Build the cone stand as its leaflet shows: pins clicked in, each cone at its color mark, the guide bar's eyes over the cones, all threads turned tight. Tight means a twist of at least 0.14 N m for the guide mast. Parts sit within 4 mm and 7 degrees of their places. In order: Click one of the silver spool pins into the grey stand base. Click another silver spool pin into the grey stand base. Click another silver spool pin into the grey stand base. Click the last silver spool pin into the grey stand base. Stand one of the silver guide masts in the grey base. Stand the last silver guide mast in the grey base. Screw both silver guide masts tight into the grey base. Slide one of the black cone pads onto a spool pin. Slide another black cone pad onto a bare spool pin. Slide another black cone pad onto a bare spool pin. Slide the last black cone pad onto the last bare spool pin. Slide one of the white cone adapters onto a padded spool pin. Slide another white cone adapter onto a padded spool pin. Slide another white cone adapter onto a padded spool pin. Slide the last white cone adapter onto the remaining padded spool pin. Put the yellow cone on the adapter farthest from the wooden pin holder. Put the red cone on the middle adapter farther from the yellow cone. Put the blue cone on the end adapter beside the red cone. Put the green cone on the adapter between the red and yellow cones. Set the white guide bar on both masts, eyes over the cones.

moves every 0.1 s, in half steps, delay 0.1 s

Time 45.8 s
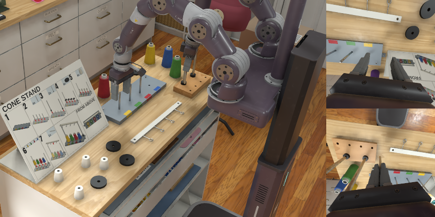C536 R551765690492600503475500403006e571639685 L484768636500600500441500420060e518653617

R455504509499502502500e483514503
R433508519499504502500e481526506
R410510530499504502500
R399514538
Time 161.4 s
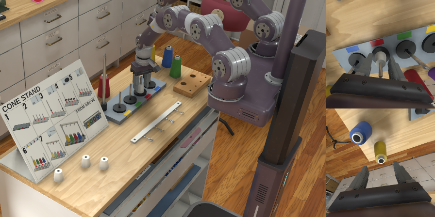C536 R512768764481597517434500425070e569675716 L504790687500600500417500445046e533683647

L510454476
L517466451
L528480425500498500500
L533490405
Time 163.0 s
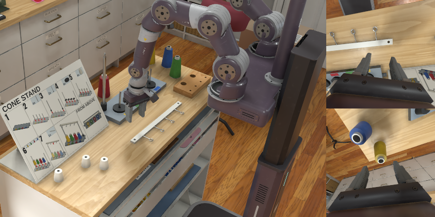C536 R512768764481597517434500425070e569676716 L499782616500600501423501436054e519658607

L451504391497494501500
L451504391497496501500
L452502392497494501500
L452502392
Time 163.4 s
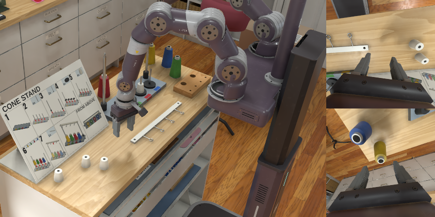C536 R512768764481597517434500425070e569676716 L488783594500600501425501434057e514660590

L453502399497496501500
L461504412
L468502429
L478500449499498502500
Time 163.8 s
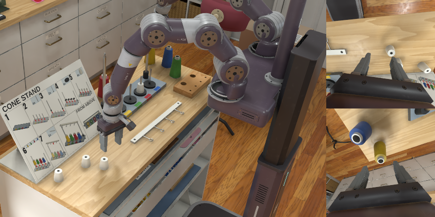C536 R512768764481597517434500425070e569676716 L479784574500600501427501432057e511664577

L488500470
hold
hold
hold
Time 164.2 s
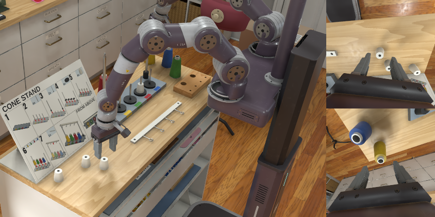C536 R512768764481597517434500425070e569676716 L475784566500600501428500431057e510666572

hold
hold
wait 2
L503496504
hold
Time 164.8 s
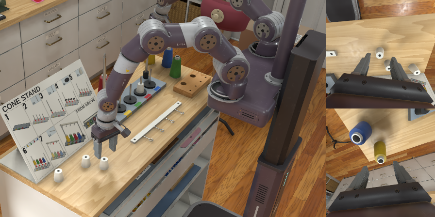C536 R512768764481597517434500425070e569676716 L475784566500600500428500431057e510666572

hold
hold
L501510503
L498524508
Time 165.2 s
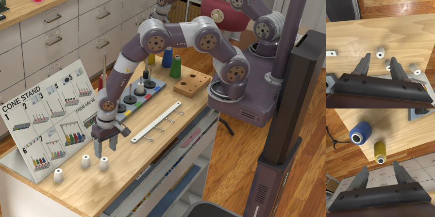C536 R512768764481597517434500425070e569676716 L475784567500600500428500431057e510666572

L498540508
L499548506
L501546503
L502538501
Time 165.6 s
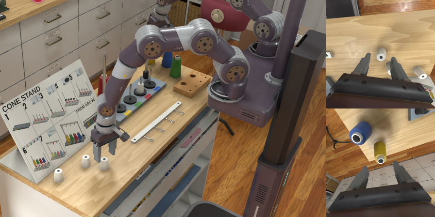C536 R512768764481597517434500425070e569676716 L475792568500600500428500431057e508673573

L503526499
L503514499
L503506499
hold
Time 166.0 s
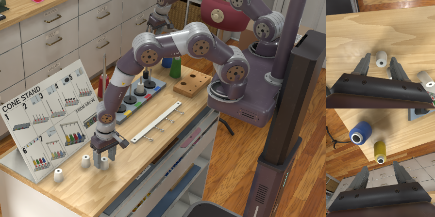C536 R512768764481597517434500425070e569676716 L475798568500600500428500431057e506678573

hold
L502498501500500500471
hold
hold
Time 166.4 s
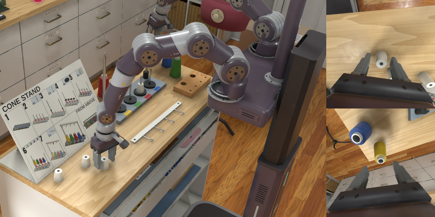C536 R512768764481597517434500425070e569676716 L474799568500600500428500431052e506679573

hold
hold
hold
L502482501
L503466504
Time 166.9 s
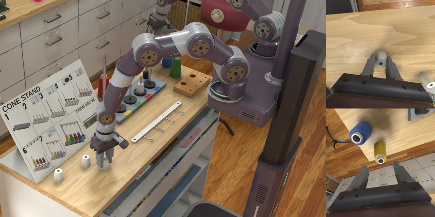C536 R512768764481597517434500425070e569676716 L475798568500600500428500431032e506679573

L506454521
L511448541
L513442564
L515438583
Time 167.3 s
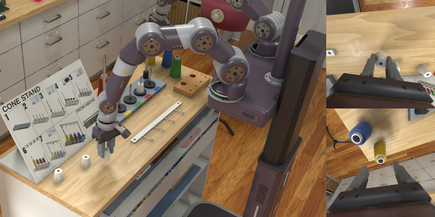C536 R512768764481597517434500425070e569676716 L475789574499600500428499431032e508671576

L516440595
L517442597
L519444598
L519446598
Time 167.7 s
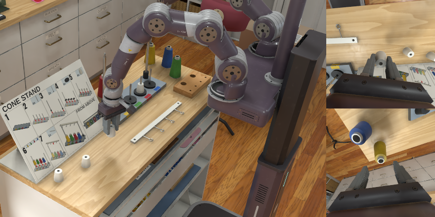C536 R512768764481597517434500425070e569676716 L478776594499600499428499431032e512659589

L517452602
L518458604
L518464609
L520468610
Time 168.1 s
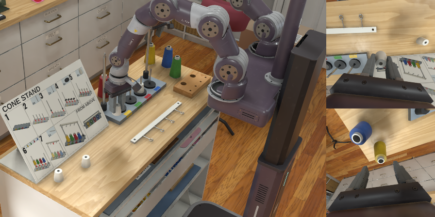C536 R512768764481597517434500425070e569676716 L482767615500600499428499431032e519652601

L519476612
L519482612
L519490612
L519494612
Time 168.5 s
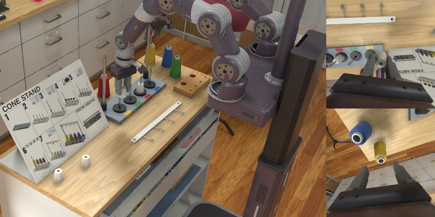C536 R512768764481597517434500425070e569676716 L486763638500600499428499431032e524651614

L517498611
L518500609
L517502597
L515502583
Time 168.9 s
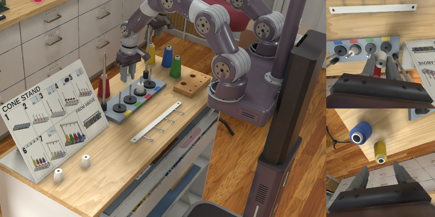C536 R512768764481597517434500425070e569675716 L490762661500600499428499431032e527655627

L511502559
L507500537
L503498517
L503500504
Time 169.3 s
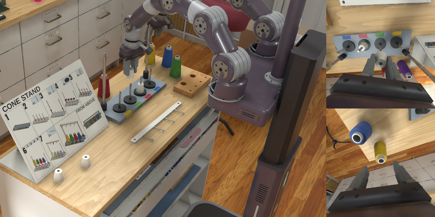C536 R512768764481597517434500425070e569675716 L491763672500600499428500431032e529660634

hold
hold
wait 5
L501498494
hold
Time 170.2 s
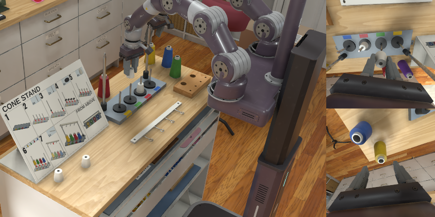C536 R512768764481597517434500425070e569675716 L491763673500600500428500431032e529661634

hold
hold
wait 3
L505510494
L509522491
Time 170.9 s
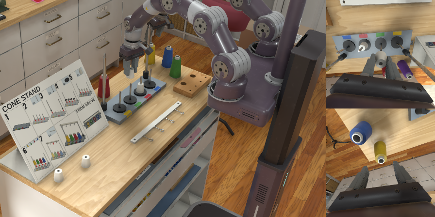C536 R512768764481597517434500425070e569675716 L491763672500600500428500431032e529660634

L507532490
L505534494
L502528496
L502526496
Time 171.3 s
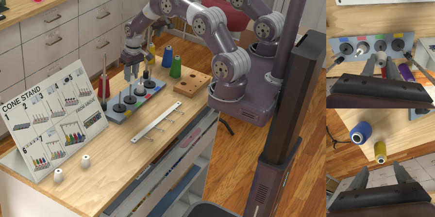C536 R512768764481597517434500425070e569675716 L493770671500600500428500431032e528664635

L501530498
L504542497
L504556497
L502566496
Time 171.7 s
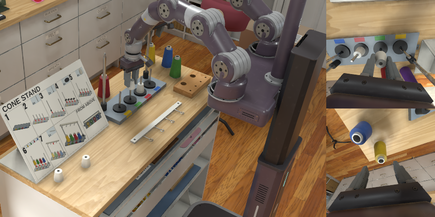C536 R512768764481597517434500425070e569675716 L493778671500600499428500431032e526669636

L501560498
L502548496
L501530498
L502518496
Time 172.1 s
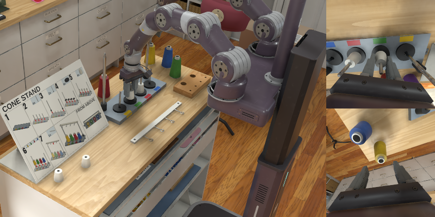C536 R512768764481597517434500425070e569675716 L493790671500600499428500431032e525679638

hold
hold
hold
L501502498500500500514
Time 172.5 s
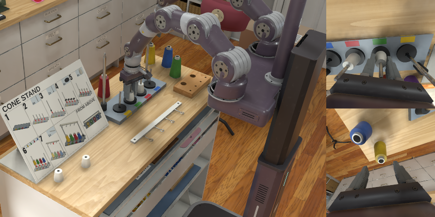C536 R512768764481597517434500425070e569675716 L493791671500600500428500431032e524681638

hold
hold
hold
L504494497
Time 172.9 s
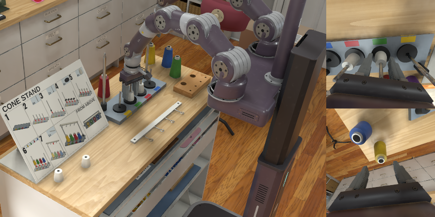C536 R512768764481597517434500425070e569675716 L493792671500600500428500431046e524681638

L502480496
L501464498
L500440496
L502420492
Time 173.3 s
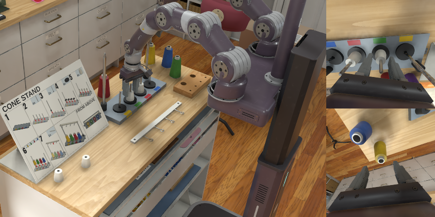C536 R512768764481597517434500425070e569675716 L493787671500600500428500431046e525678638

L502410479
L502418459
L503444435
L504470415
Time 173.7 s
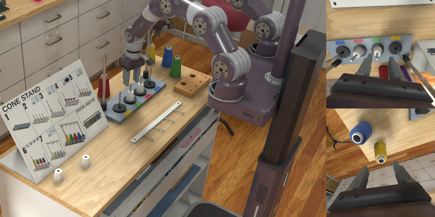C536 R512768764481597517434500425070e569675716 L493770665499600500428500431046e527663633

L498494399
L491510391498500499504
L481518384
L474518385498500499503
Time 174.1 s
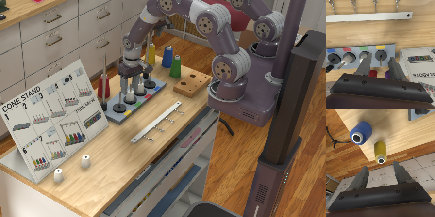C536 R512768764481597517434500425070e569676716 L492770644500600500428500431050e525656622

L466518388
L460520390
L457518392
L454518393499500502504
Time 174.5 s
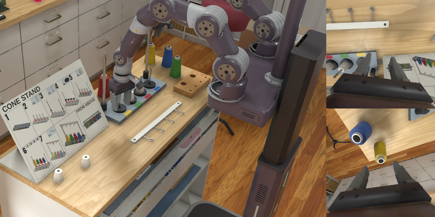C536 R512768764481597517434500425070e569676716 L484774622501600500428501431053e519657610

L451518394
L452518392
L451518394
L453518395
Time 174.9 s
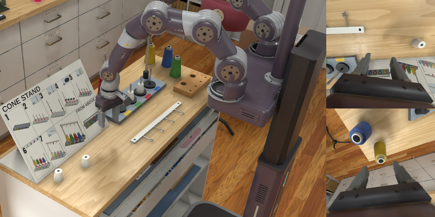C536 R512768764481597517434500425070e569675716 L474778600500600501428501431057e512661596

L451518394
L453516395
L459516407
L465514421
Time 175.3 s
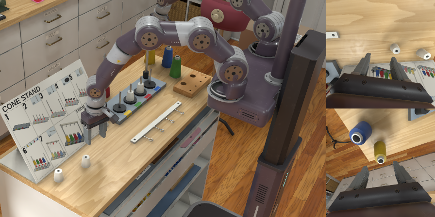C536 R512768764481597517434500425070e569675716 L463782579500600501428501431057e507668582

L475508441497500501500
L483504461
L494502481
hold
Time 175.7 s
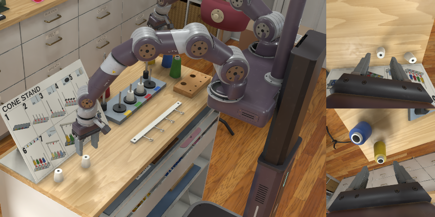C536 R512768764481597517434500425070e569675716 L458784568500600500428501431057e505674574

hold
hold
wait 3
L501496503
L503496504
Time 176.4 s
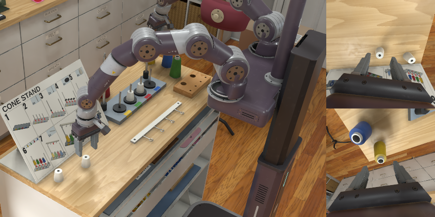C536 R512768764481597517434500425070e569676716 L458784568500600500428500431057e504675574

hold
hold
hold
L501508503
L499522506
